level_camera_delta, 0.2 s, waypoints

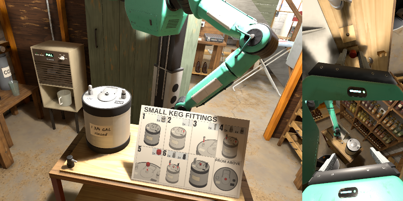R -224 -63 1099, 30 66 -69, -68 -37 -64, 110. L 178 647 745, 0 100 0, 54 0 84, 38. Base. Camera 687, 4 49 87, 100 -8 0

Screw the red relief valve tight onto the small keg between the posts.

R500500500 L501500500500500500462 B500500500
